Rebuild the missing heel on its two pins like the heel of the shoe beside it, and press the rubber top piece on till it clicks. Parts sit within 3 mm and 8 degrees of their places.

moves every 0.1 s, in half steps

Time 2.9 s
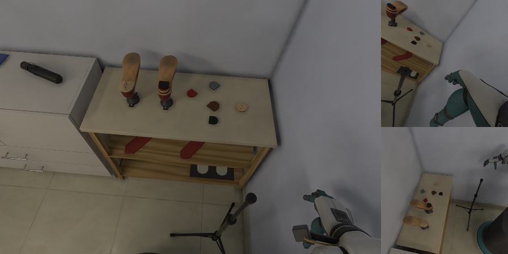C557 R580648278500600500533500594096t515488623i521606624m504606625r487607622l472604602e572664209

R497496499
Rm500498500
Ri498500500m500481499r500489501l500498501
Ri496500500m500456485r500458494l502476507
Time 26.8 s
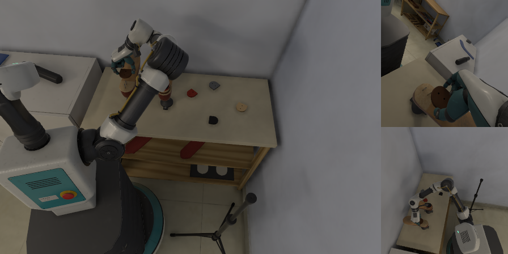C557 R432679445499600500400499491037t515509624i515579625m506544573r490540564l478539558e488608382

hold
hold
hold
hold
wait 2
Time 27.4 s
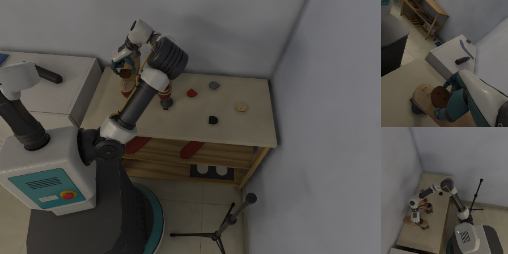C557 R432679445499600500400499491037t515509624i515579625m506544573r490540564l478539558e487608382

R497498486
R497498473
R498500465
R497502463
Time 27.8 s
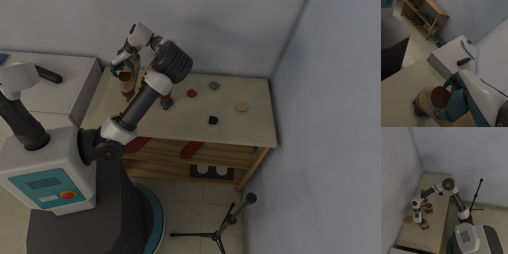C557 R432680440499600500400499491037t515509624i515579625m506544573r490540564l478539558e491609379

R497504469
R499506479
R499508490
R498508494
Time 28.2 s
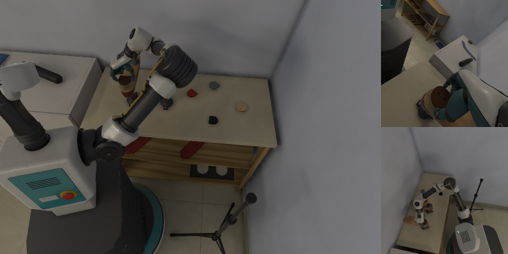C557 R432682436499600500400499491037t515509624i515579625m506544573r490540564l478539558e494611377

R497506497
R499506496
R499506496
R499506498
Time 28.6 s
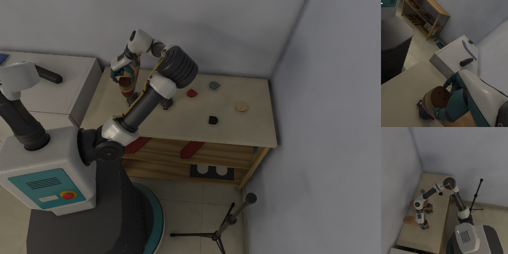C557 R431684436499600500400499491037t515509624i515579625m506544573r490540564l478539558e495612378

hold
hold
hold
R497506497
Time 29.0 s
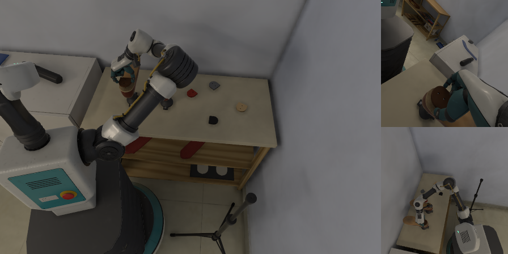C557 R432684436499600500400499491037t515509624i515579625m506544573r490540564l478539558e495612378

R497516497
R499522496
R499520498
R499516498
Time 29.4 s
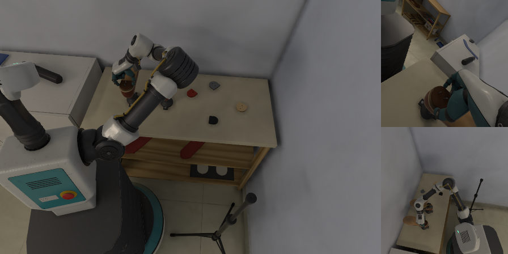C557 R432689436499600500400499491037t515509624i515579625m506544573r490540564l478539558e495614380

R499510498
hold
R497498497502500499500
hold
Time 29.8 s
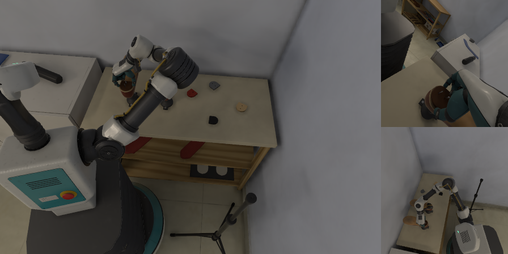C557 R431691436499600500400499491037t515509624i515579625m506544573r490540564l478539558e496615380

hold
R499498498
Rt500501500i500499500
Rt500499500i500501500
Rt500496500i500504500
Rt500494500i500506500
Rt500497500i500507500m500500501r500500501l500500501
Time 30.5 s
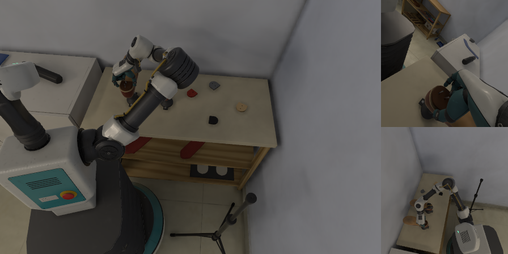C557 R432691436499600500400499491044t515504624i515584625m506544573r490540564l478539558e496615380

Rt500501500
Rm500500501r500500501
R497492499r500500501l501500501
R497472499
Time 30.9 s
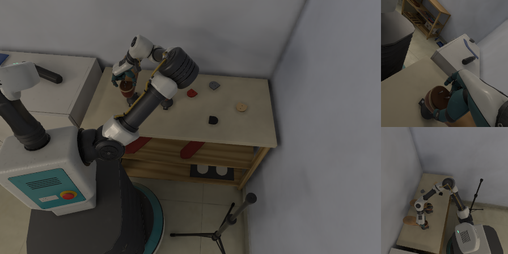C557 R431690436499600500400499491044t515506624i515587625m506543574r490540566l479539559e496615380

R503446497500498500500
R527426497501484497500
R557424499505466496500
R587440501506450494500
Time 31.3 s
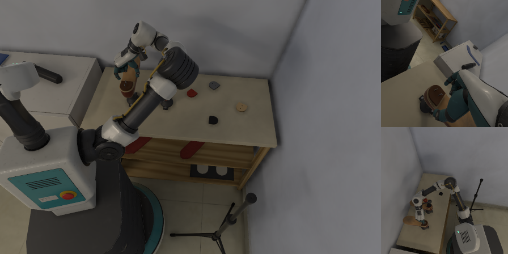C557 R440676436500600503403501475044t515506624i515587625m506543574r490540566l479539559e495611376

R607462502507440491500
R618480503507436489500
R621490501507436489500
R621496499507436489500
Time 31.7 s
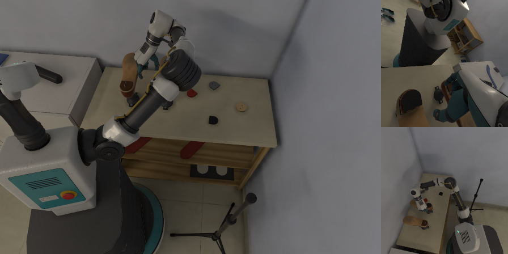C557 R465673438504599510424509436044t515506624i515587625m506543574r490540566l479539559e497614377

R623500499506434487500
R625510500504434488500
R628522501504434488500
R628538501502436489500
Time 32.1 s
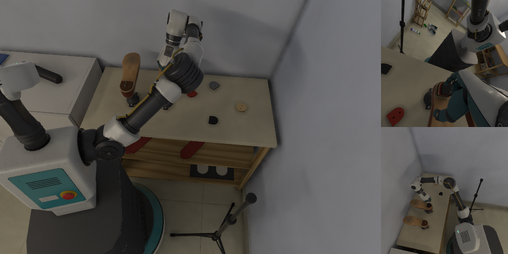C557 R491676438504599517462517409044t515506624i515587625m506543574r490540566l479539559e499618378

R623550501500438489500
R625560498499440490500
R624560496495442493500
R624560492494442494500
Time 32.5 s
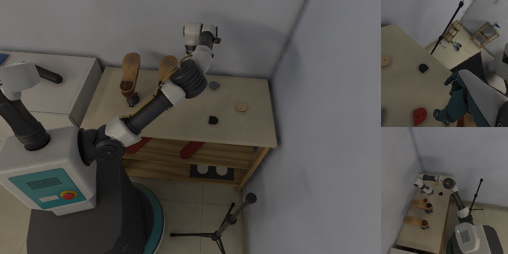C557 R517688438501599516503516401044t515506624i515587625m506543574r490540566l479539559e503625380

R624560490492440494500
R625560487490442495500
R624558484489442493500
R623556482489442493500
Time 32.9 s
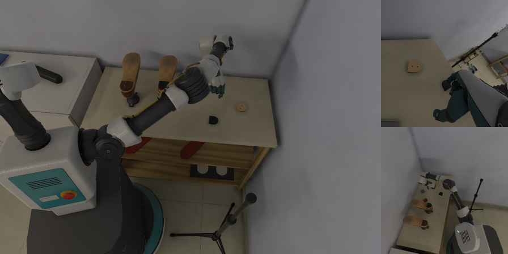C557 R543701436498600509544509410044t515506624i515587625m506543574r490540566l479539559e506633381

R622556480490440495500
R620554479490442495500
R615550476491444493500
R596542478494450494500
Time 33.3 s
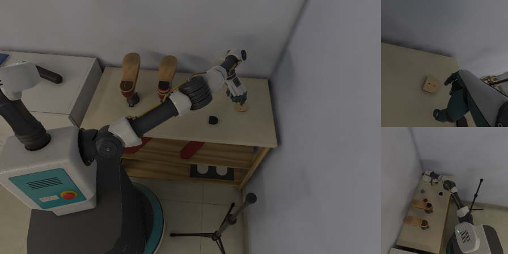C557 R567712432498600502575503434044t515506624i515587625m506543574r490540566l479539559e509642380

R572532481496462495500
R546518486496476495500
R524508489499486496500
hold
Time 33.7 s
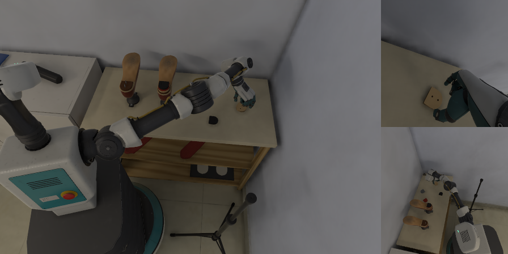C557 R576717430500600499585500447044t515506624i515587625m506543574r490540566l479539559e511646379

R500498494
R498496494499498498500
hold
hold
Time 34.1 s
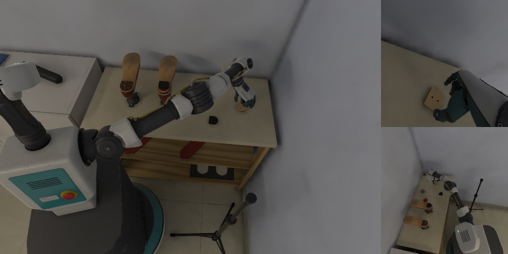C557 R577717430500600499585499448044t515506624i515587625m506543574r490540566l479539559e511647379

hold
hold
R494494494
R493494492
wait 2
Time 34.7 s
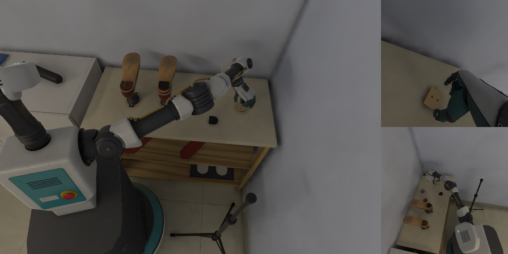C557 R576717430500600499585499448044t515506624i515587625m506543574r490540566l479539559e511646378

hold
R498514501
R499532504502502499500
R499536504
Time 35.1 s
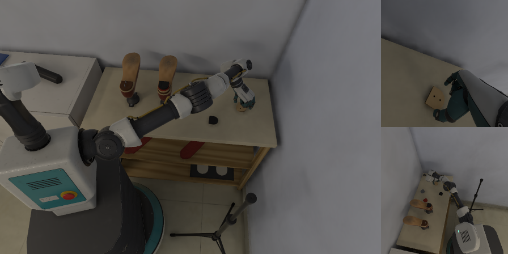C557 R577720431500600499585499448044t515506624i515587625m506543574r490540566l479539559e510648381

R498528501
R497516497
R495508493500500500500
R495502493
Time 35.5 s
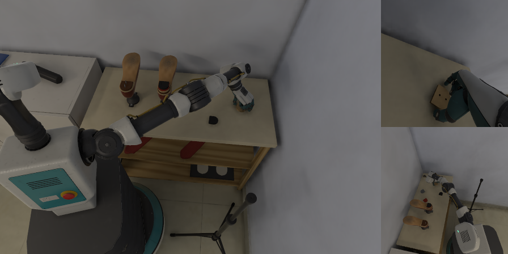C557 R577725432501600500585499447044t515506624i515587625m506543574r490540566l479539559e509650384

hold
Rt500500501
hold
Rt500505500i500494500
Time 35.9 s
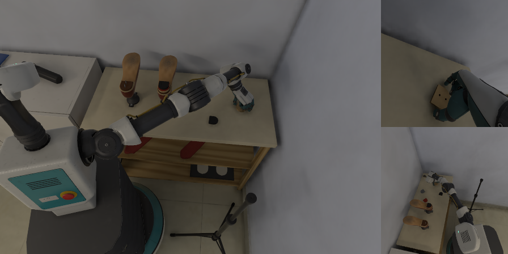C557 R577725432500600500585500447044t515506625i515587625m506543574r490540566l479539559e509650384

Rt500504500
hold
Rt500505500i500494500
Ri500495500
Ri500495500
Ri500494500
Rt500505500
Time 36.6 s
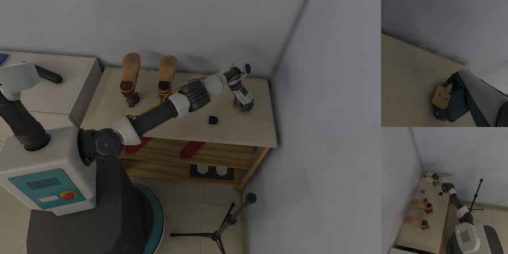C557 R577725432501600500585499447039t515508624i514581625m506543574r490540566l479539559e509650384

hold
Rt500500501i500495500
Rt500502500i500498500
Ri501499500m500500499r500500499l500500499
hold
Rt500503500i501499500
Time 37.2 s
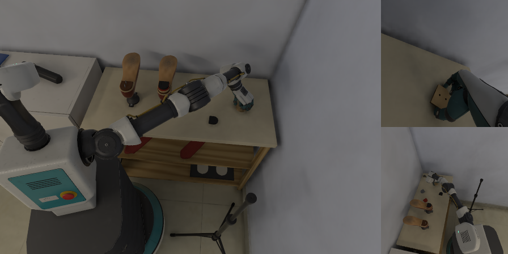C557 R577725432501600500585499447037t515509624i515579625m506544573r490540565l479539559e509650384

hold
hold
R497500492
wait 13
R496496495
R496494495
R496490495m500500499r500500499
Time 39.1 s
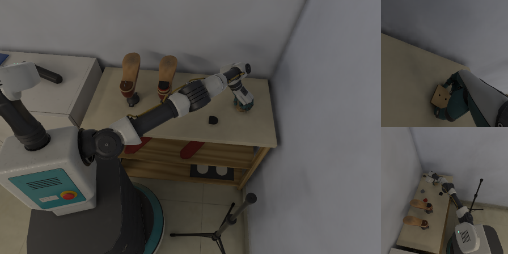C557 R577725432500600500585499447035t515510624i515578625m506543573r490540565l479539559e509650384

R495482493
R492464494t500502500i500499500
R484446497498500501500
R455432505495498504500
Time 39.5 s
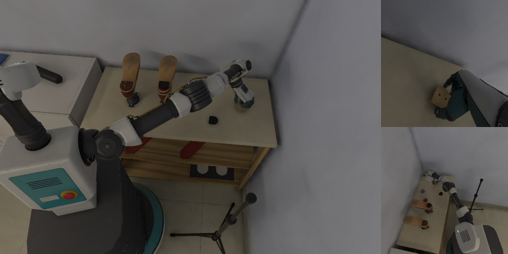C557 R576719432500600499585499447034t515512624i515578625m506544572r490540564l479539558e510647382

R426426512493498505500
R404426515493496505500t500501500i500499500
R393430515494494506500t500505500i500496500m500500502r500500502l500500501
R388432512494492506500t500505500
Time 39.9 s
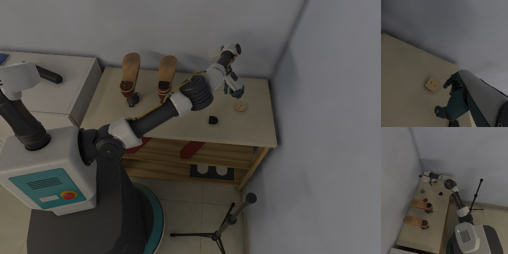C557 R558704436497600495587500450030t515514624i515576625m506543572r491540565l479539559e510638377

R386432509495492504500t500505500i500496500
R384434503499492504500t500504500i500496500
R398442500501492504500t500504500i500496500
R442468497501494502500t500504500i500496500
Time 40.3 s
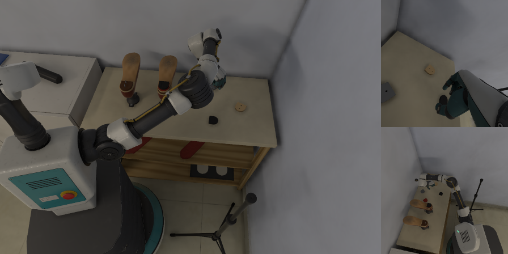C557 R535691437496600494589501455022t515520624i516571625m506543574r490540566l479539559e509629373

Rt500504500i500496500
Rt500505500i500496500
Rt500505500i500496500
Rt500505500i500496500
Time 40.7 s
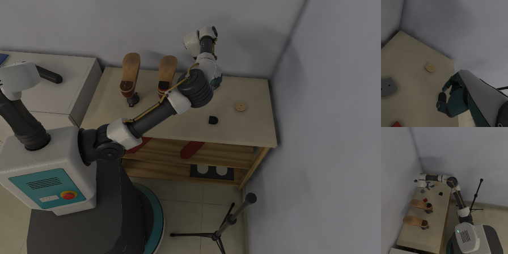C557 R533691437495600493590501456014t515525624i516566625m506543574r490540566l479539559e508629373

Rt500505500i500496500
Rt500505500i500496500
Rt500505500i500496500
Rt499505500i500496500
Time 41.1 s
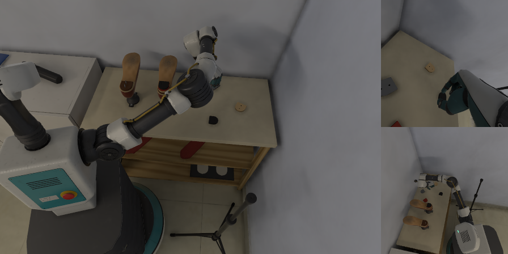C557 R533691437495600493590502456006t516531625i516561625m506543574r490540566l479539559e508629373

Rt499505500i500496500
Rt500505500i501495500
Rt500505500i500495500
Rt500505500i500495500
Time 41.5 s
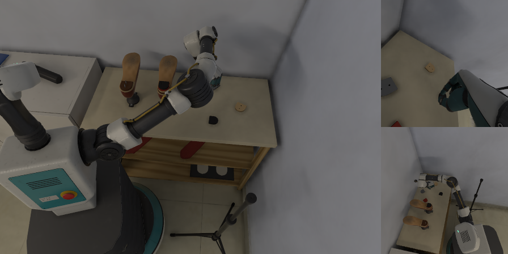C557 R533691437495600493590502456000t515537625i516555626m506543574r490540566l479539559e508629373

R503498497t500491500i499508500
R520510495499502498500t500478500i499523500
R542524493499504498500t500469500i499532500
R565538492499506498500
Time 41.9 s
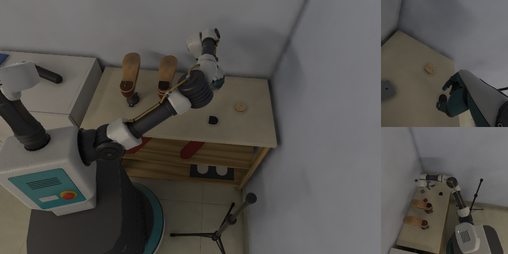C557 R538693437495600493589501455026t515519625i515576626m506544574r490540566l479539559e509631373

R583548489501508497500i500512499
R596556483503508497500
R598558478505506496500
R595556475506506494500
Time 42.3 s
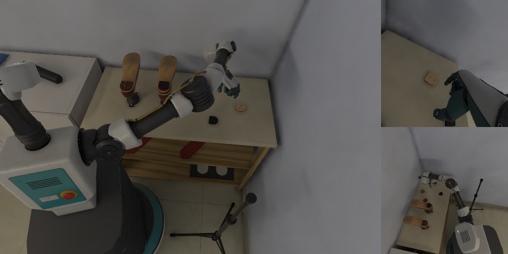C557 R557706435496600494587500450044t515506625i515588625m506544574r490540566l479539559e511639375

R584550474506504494500
R569538478506502494500
R549526483507502495500
R528512488
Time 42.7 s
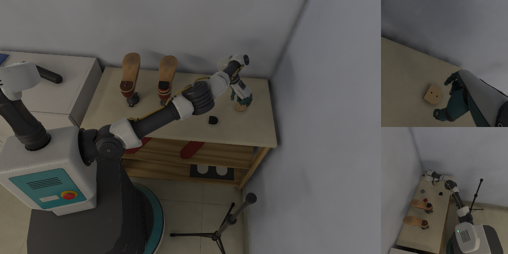C557 R573715431500600498586500448044t515506625i515588625m506544574r490540566l479539559e512645377

R511504490503500497500
hold
hold
R500516500
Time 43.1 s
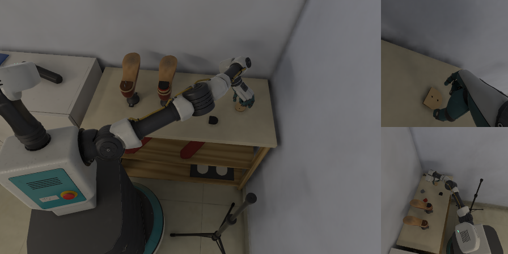C557 R575716430501600500585499448044t515506625i515588625m506544574r490540566l479539559e512646377

R502534506
R501538504
R500528500
R498516494
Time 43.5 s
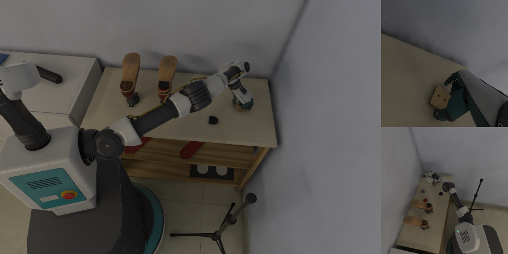C557 R576724432501600499585499448044t515506625i515588625m506544574r490540566l479539559e510649382

R495506493
R494502494
hold
R496502495
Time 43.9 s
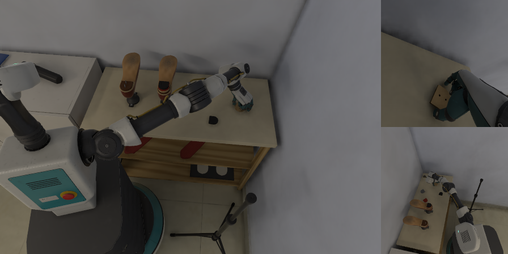C557 R576725432501600500585499448044t515507625i515588625m506544574r490540566l479539559e510649383

Rt500499499
hold
Rt500505500i500494500
hold
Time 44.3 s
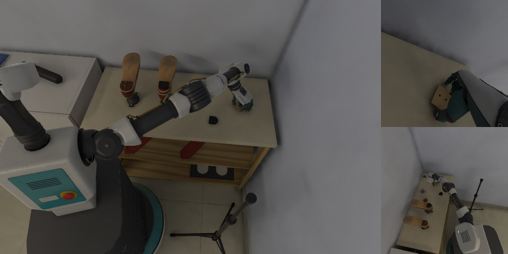C557 R576725432501600500585499448044t515506624i515587625m506544574r490540566l479539559e509650383

Rt500506500i500494500
Ri500494500
hold
Rt500505500i500494500
hold
Rt500505500i500495500
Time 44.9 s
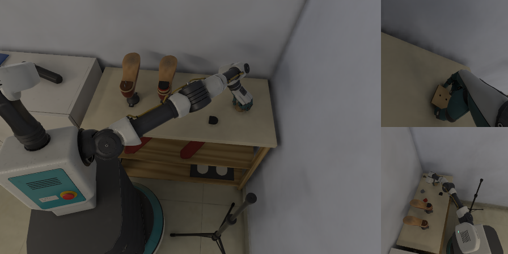C557 R576725432501600500586499448037t514510624i515580625m506544574r490540566l479539559e509649383

Ri501495500
Rt501505500
Rt501505500i501495500
Rt500500501i500495500
Rt500501500i500499500
Rt500502500r500500499
Rm500500499l500500499
hold
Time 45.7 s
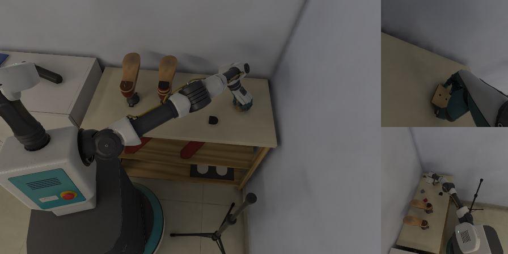C557 R576725432501600500585499448034t515512624i515578625m506544573r491540565l479539559e509649383

Rm500500499r500501499
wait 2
R495500493
R495496493
R495494493
R495488493
